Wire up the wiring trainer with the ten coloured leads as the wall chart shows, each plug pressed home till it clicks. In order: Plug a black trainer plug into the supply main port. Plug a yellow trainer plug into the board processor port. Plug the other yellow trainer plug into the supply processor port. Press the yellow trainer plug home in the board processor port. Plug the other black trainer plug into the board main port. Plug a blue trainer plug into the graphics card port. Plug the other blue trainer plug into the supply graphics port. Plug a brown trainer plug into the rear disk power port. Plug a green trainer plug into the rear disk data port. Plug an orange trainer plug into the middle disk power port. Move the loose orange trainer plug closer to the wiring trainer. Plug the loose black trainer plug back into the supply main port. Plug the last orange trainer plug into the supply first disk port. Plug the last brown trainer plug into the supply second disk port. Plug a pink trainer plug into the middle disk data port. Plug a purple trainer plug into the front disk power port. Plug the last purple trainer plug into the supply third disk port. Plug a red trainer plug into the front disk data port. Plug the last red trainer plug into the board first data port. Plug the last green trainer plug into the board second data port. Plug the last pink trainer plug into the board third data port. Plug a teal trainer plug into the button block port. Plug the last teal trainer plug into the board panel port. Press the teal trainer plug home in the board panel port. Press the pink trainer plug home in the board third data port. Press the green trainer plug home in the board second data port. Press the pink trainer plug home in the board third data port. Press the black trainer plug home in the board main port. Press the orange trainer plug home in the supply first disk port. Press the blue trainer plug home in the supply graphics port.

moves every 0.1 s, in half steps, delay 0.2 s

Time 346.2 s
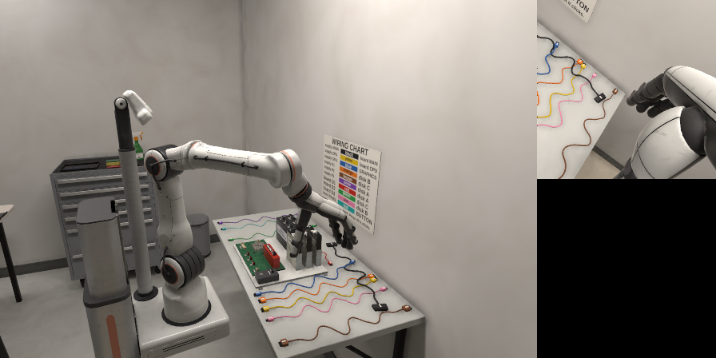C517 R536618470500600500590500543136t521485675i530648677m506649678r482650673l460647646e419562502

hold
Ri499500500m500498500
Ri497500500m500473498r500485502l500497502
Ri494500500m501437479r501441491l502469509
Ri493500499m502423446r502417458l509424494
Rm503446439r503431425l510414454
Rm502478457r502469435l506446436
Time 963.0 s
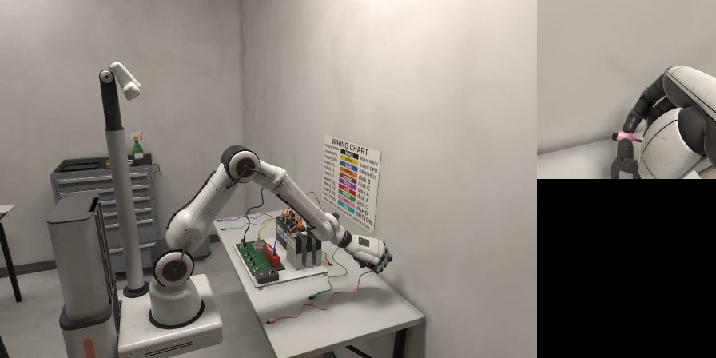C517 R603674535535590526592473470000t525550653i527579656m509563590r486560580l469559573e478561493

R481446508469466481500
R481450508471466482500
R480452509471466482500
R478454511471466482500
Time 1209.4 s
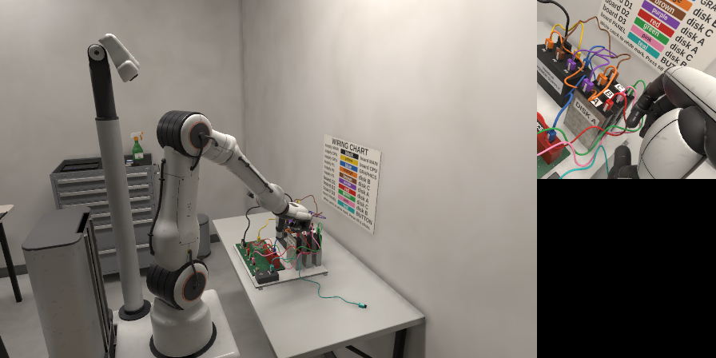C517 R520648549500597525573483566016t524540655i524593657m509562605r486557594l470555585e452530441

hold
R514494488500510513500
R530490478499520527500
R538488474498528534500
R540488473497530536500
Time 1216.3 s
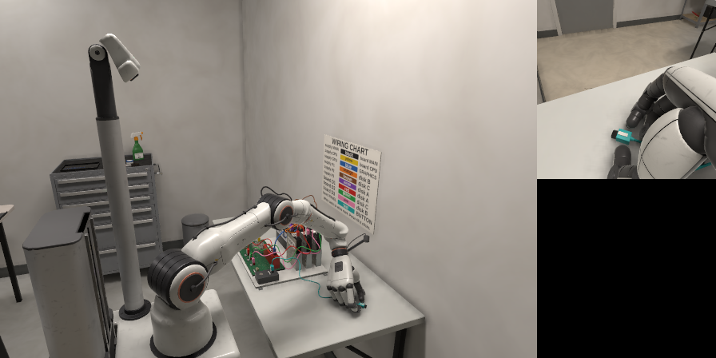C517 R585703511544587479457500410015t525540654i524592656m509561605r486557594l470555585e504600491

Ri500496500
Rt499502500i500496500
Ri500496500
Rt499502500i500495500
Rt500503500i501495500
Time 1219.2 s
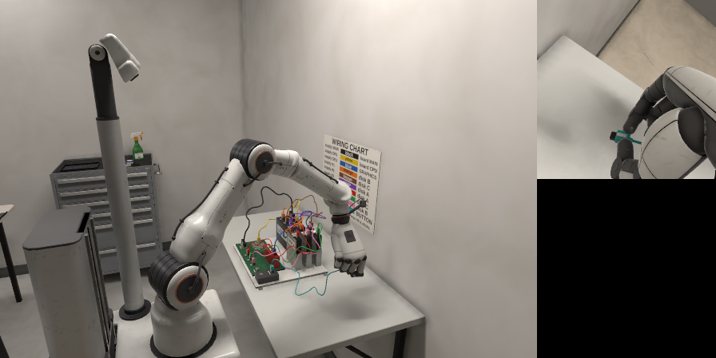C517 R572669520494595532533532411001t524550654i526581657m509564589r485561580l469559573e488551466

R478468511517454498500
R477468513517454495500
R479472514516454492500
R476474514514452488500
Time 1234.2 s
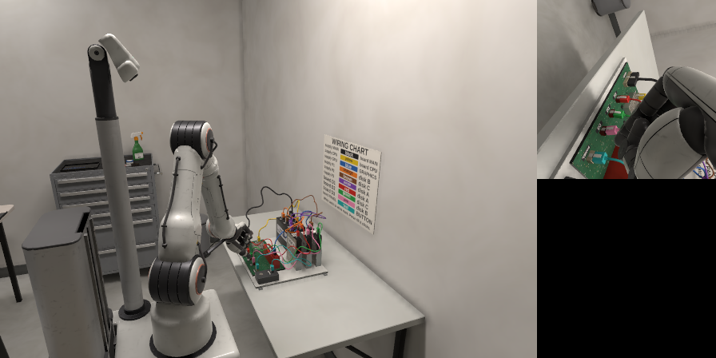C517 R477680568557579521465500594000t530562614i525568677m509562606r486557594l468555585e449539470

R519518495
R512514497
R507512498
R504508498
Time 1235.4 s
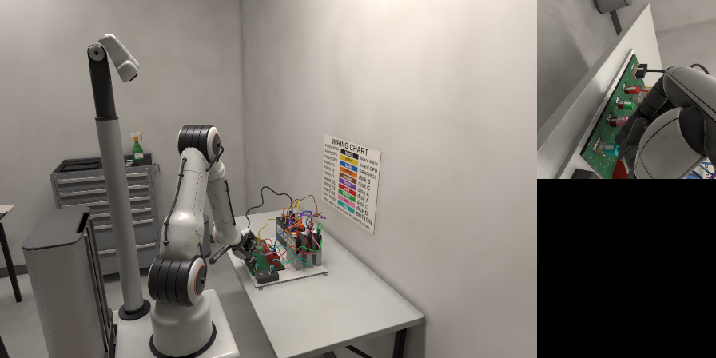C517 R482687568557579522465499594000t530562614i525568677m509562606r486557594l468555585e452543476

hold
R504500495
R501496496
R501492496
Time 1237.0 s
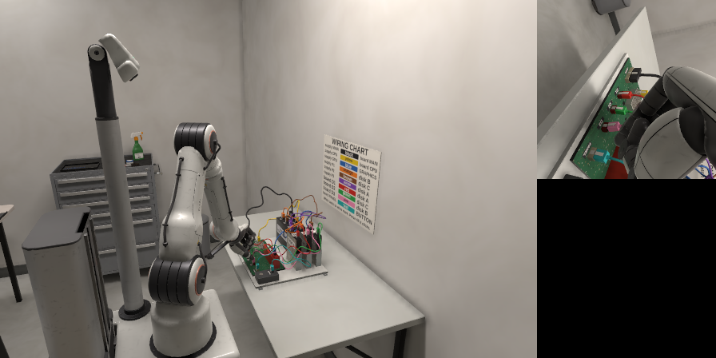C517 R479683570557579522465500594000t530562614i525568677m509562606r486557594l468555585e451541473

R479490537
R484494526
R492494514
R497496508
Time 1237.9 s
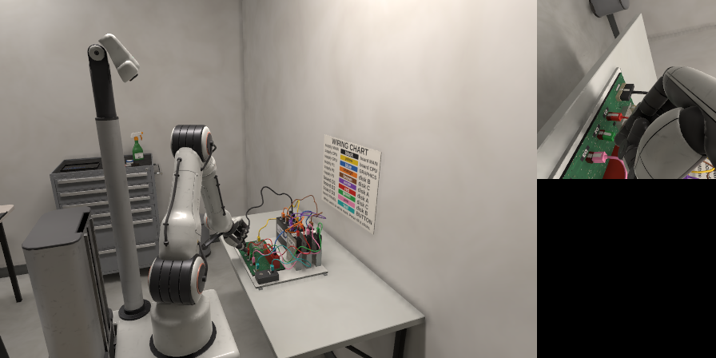C517 R473680580557579521466500594000t530562614i525568677m509562606r486557594l468555585e447543477

R519520502498500499500
R523524500
R520518498
R514514496
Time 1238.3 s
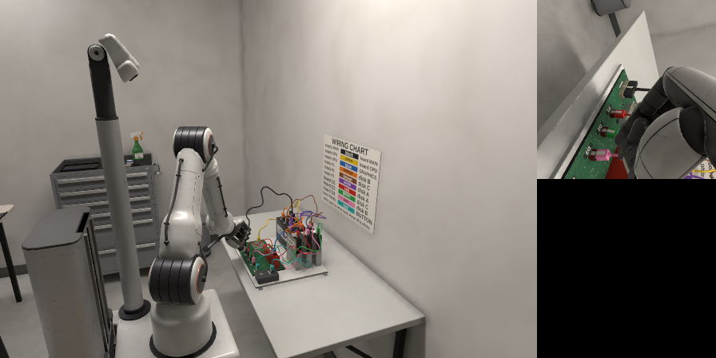C517 R475683581558579521466501594000t530562614i525568677m509562606r486557594l468555585e448544479

R507510498
R502508497
R501506496
R501504496
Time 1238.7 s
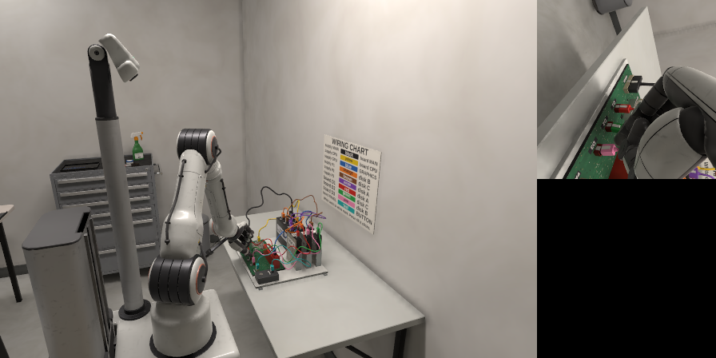C517 R478686581558579521466501594000t530562614i525568677m509562606r486557594l468555585e450546481

R501502496
R502502494
R503502492
R503504492i500499500
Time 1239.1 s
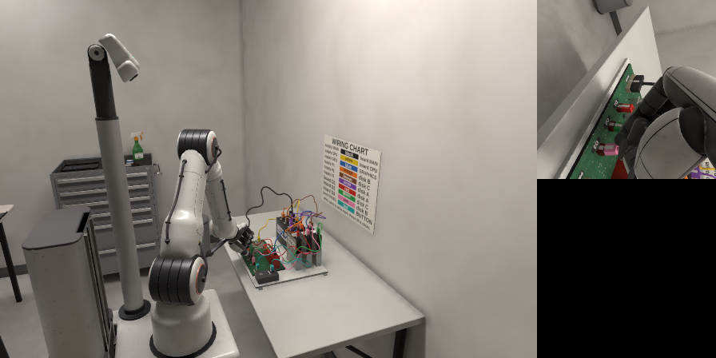C517 R478687580558579521465500594000t530562614i525569677m509562606r486557594l468555585e450546482

R502504491
Ri500498499
hold
R503494500
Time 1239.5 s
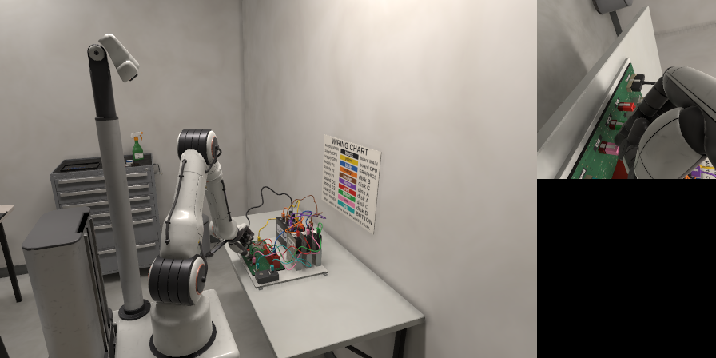C517 R478688579558579521465501594000t530562614i525567676m509562606r486557594l468555585e450546482

R501490498
R500488500
R500488500
hold
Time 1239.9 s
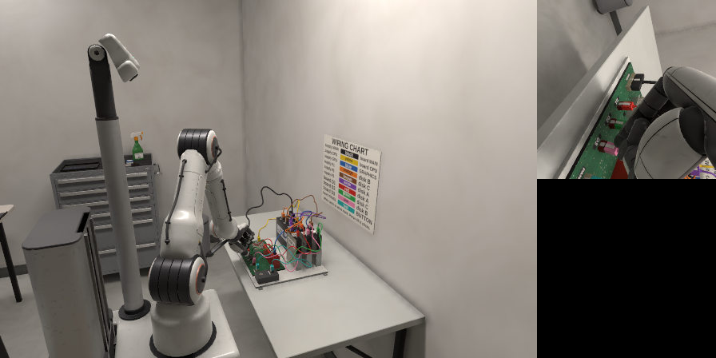C517 R478687579558579521466501594000t530562614i525565676m509562606r486557594l468555585e450546481

hold
hold
R494490498
R489482501
R479478514
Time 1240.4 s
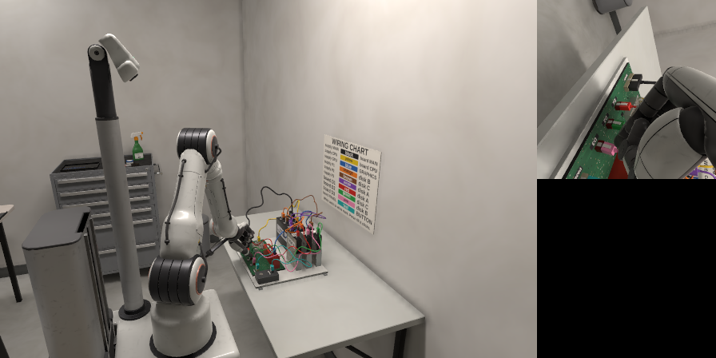C517 R478686579558579521466501594000t530562614i525565676m509562606r486557594l468555585e450545480

R472480526
R468484534
R472486539
R479490532
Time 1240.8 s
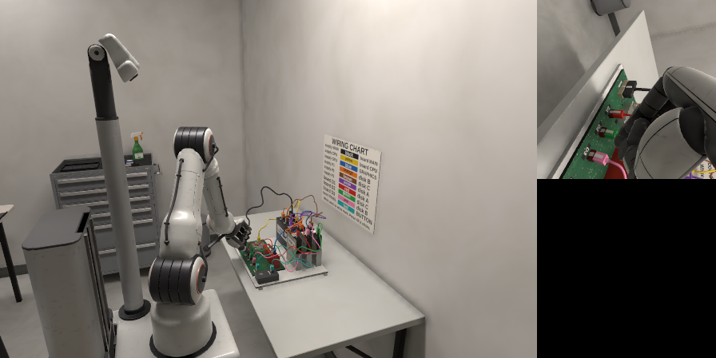C517 R474682582558579521466500594000t530562614i525565676m509562606r486557594l468555585e448544479

R487492523
R491494511
R495496506
hold
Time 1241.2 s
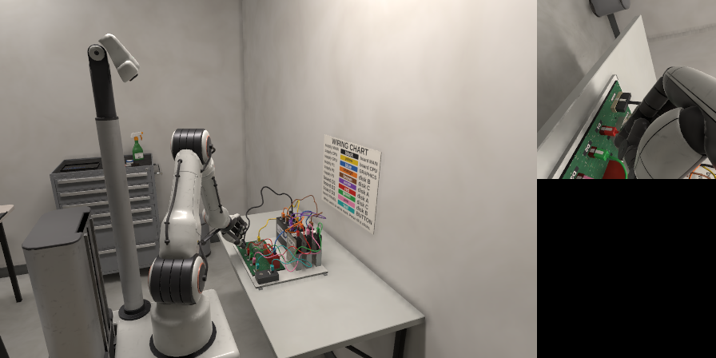C517 R469680590558579520466501594000t530562614i525565676m509562606r486557594l468555585e445546482

hold
hold
R520506498503500500500
R537516496
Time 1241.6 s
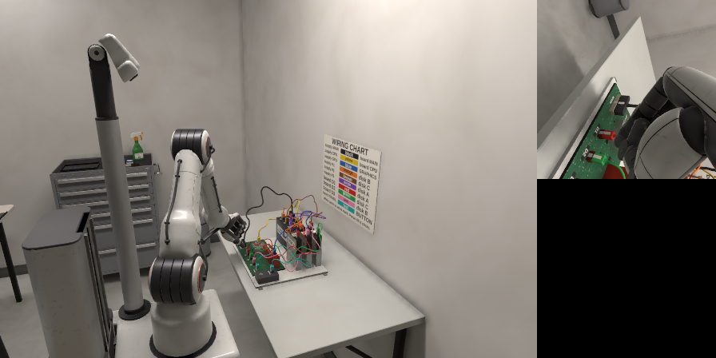C517 R469680591558579521466501594000t530562614i525565676m509562606r486557594l468555585e445546482

R535520495
R521514496
R510512497
R504510498
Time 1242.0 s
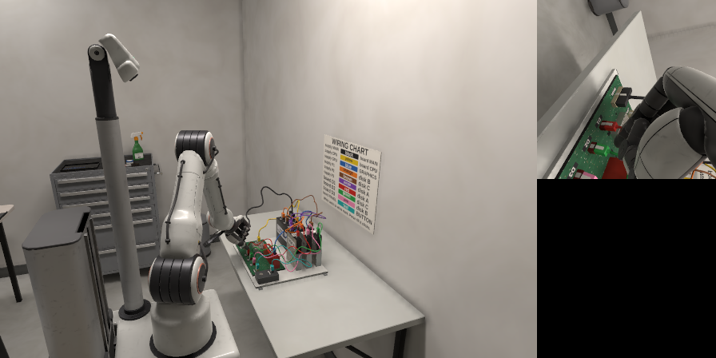C517 R474683590558579521466500594000t530562614i525565676m509562606r486557594l468555585e448548484

R502508497
R500508497
R500508497
R497506498
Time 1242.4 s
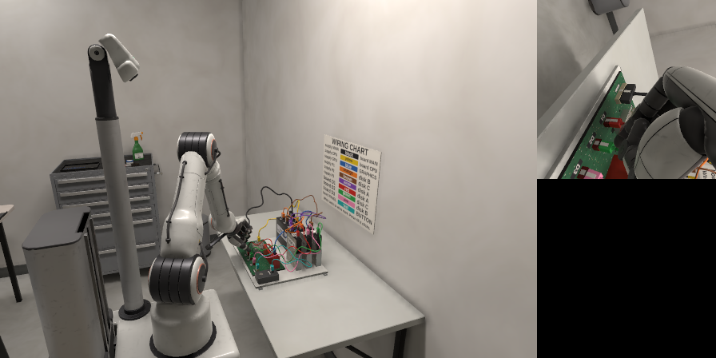C517 R475685590558579521466500594000t530562614i525565676m509562606r486557594l468555585e449549485

R497504498
R495506496
R497504498
R497502498i499504501
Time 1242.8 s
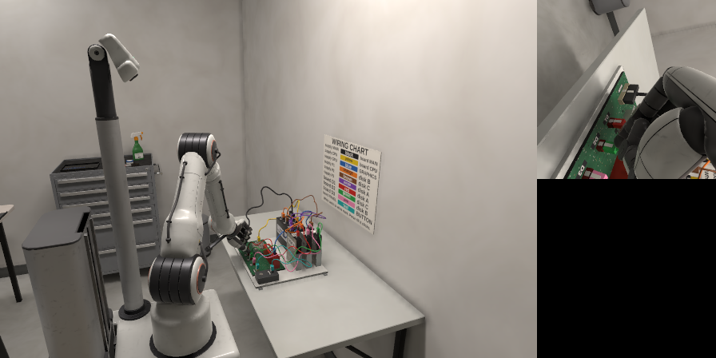C517 R475687590558579521466500594000t530562614i525565676m509562606r486557594l468555585e448550486

R498498499
R498496499i499505502
R500494500i499503501
hold
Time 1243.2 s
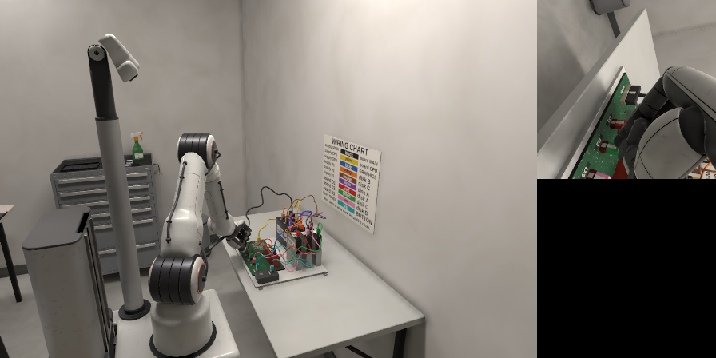C517 R474688590558579521466500594000t530562614i525565676m509562606r486557594l468555585e448550487

hold
hold
R501492498
R504488498
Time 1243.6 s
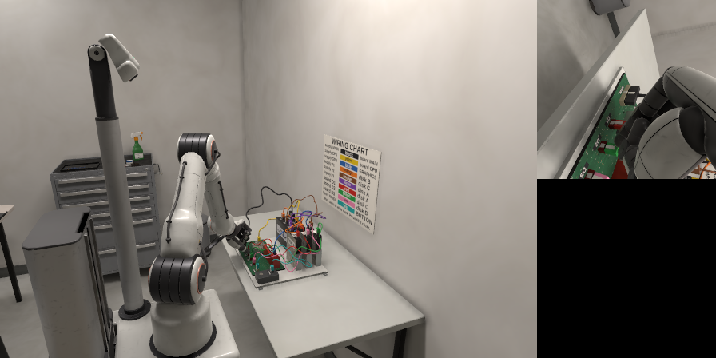C517 R474687590558579521466500594000t530562614i525566676m509562606r486557594l468555585e448550486

R507486501
R509492502
R509496502
R506502499
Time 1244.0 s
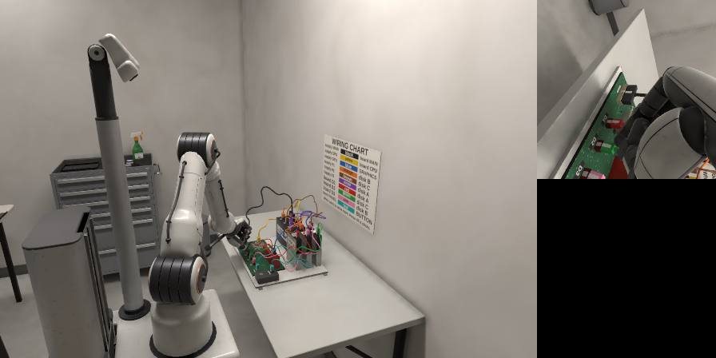C517 R475686590558579522466500594000t530562614i525566676m509562606r486557594l468555585e448549485

R504506498
R501508498
R500506497
R498504496
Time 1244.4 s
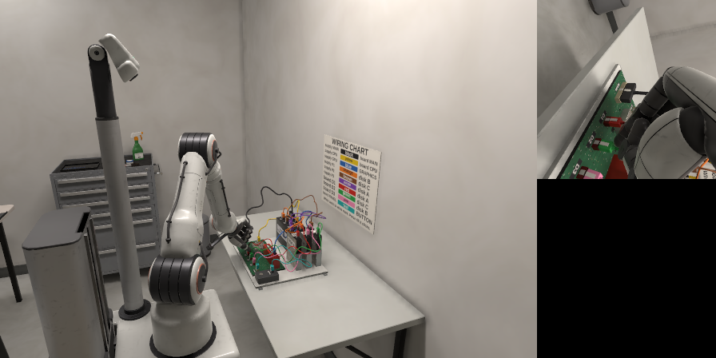C517 R476686591558579521466500594000t530562614i525566676m509562606r486557594l468555585e449549486

R498506496i500503501
R497508495
R497508495i499504501
hold
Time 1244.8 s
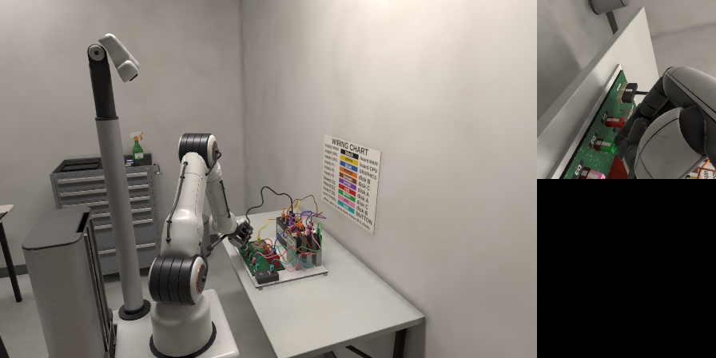C517 R476687591558578522466500594000t530562614i525566676m509562606r486557594l468555585e449550487

R499506494i499504501
R499504494i499505502
hold
hold
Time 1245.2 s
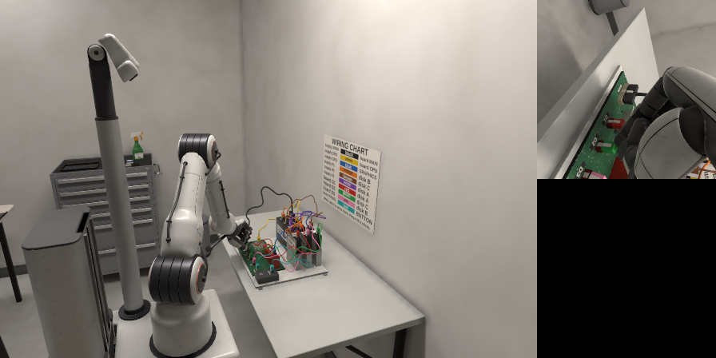C517 R475687591558578522466499594000t530562614i525566676m509562606r486557594l468555585e449550487

hold
R502498497
R501490498i500501500
R500486497
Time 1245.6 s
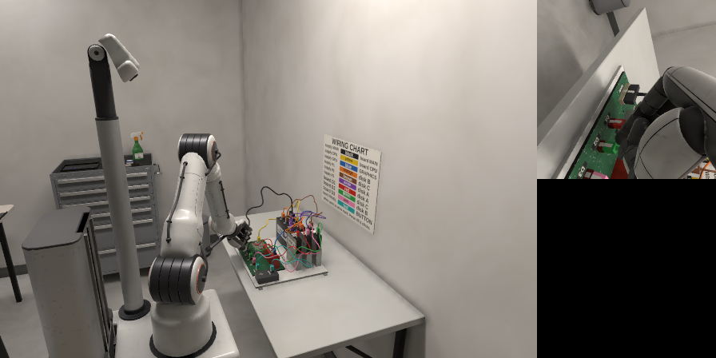C517 R475688591558579521466500594000t530562614i524571678m509562606r486557594l468555585e449550487

R495484496i500498499
R487482490i501495499
R482480481i500502501
R486480469i500498500
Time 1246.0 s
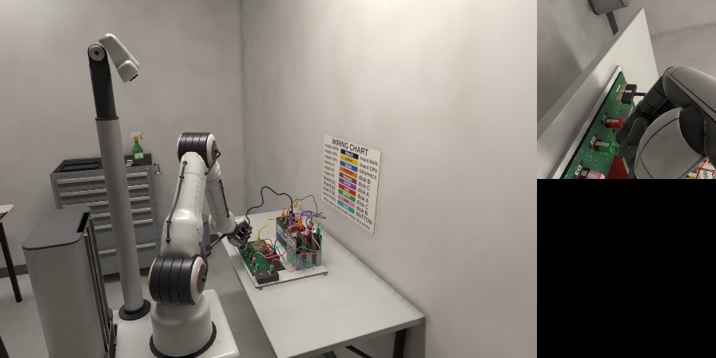C517 R475685590558579522466500594000t530562614i524571678m509562606r486557594l468555585e448549485

R497486459
R513494462
R525502469
R526504480
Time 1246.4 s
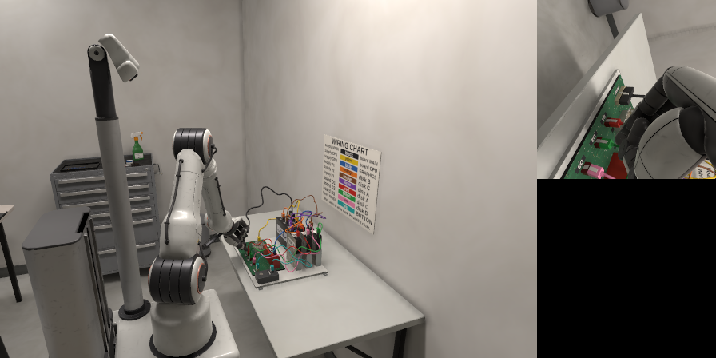C517 R472682584558578522465499594000t530562614i524569677m509562606r486557594l468555585e447545480

R521502486
R511500493
hold
hold
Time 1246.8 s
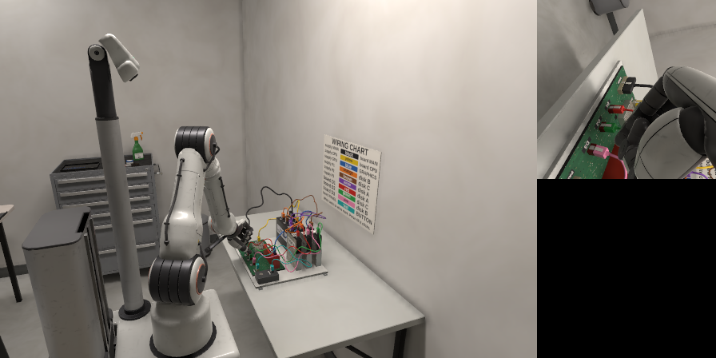C517 R477682580558579522465499594000t530562614i524568677m509562606r486557594l468555585e449544478

hold
R507506498
R512512497
R512514497
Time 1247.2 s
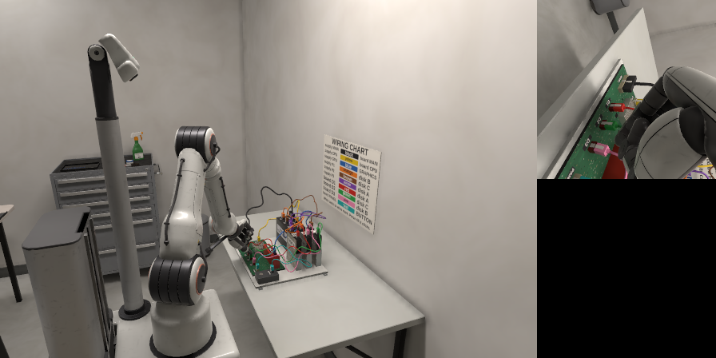C517 R478683580558579522466500594000t530562614i524568677m509562606r486557594l468555585e449544478

R507510498
R503508500
R501506498
R500506497
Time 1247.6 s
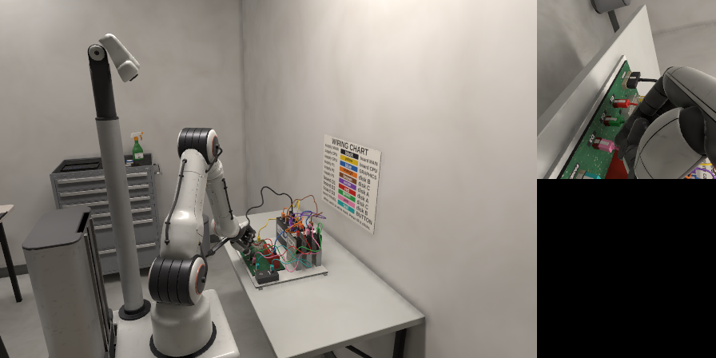C517 R480685579558579521466500594000t530562614i524568677m509562606r486557594l468555585e451545480

R498506496
R497506498
R497508498
hold
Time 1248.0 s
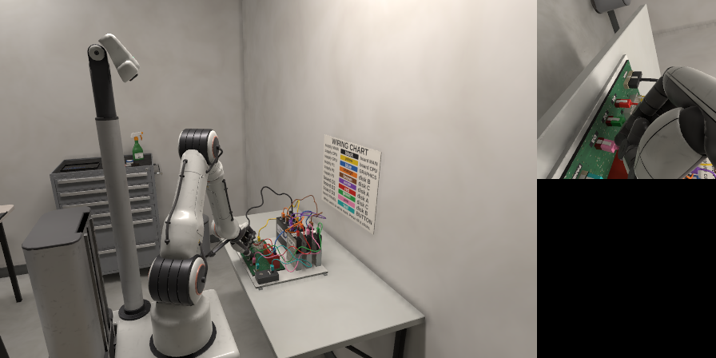C517 R480687580558578522466500594000t530562614i524568677m509562606r486557594l468555585e451546481

R500508497
R501506496i500499500
R501502496
hold
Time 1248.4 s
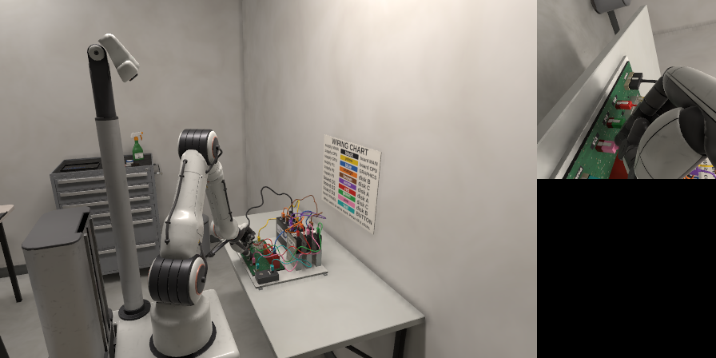C517 R479687580558578522465499594000t530562614i524568677m509562606r486557594l468555585e450546482

hold
Ri500501500
R501502496
R501498496
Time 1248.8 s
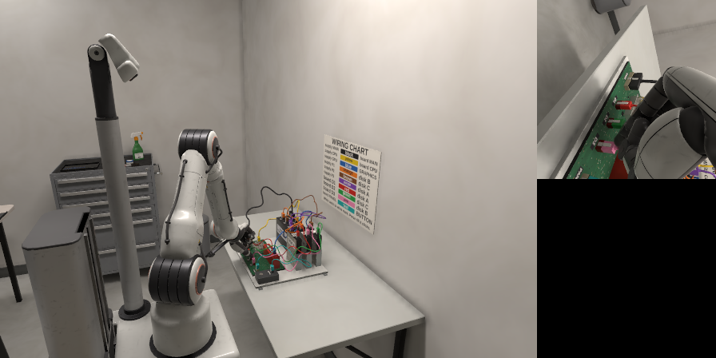C517 R479687580558578522465500594000t530562614i525566676m509562606r486557594l468555585e450546482

R499494494
R498488496i499503501
R490484497
R478480495i499504501
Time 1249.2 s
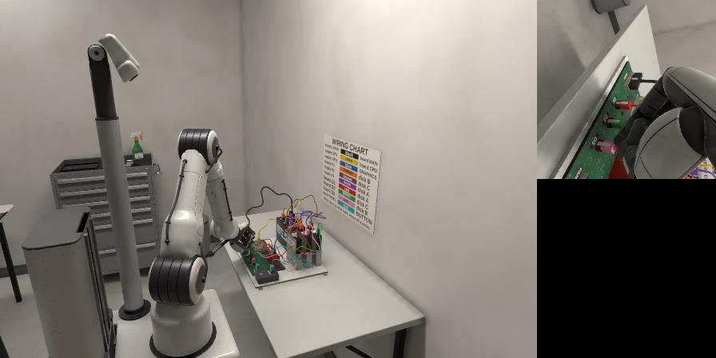C517 R479687580558579522466500594000t530562614i525565676m509562606r486557594l468555585e450546481

R466478504503500500500i500502501
R457480525506500499500
R454488548507500498500
R456494568508500496500
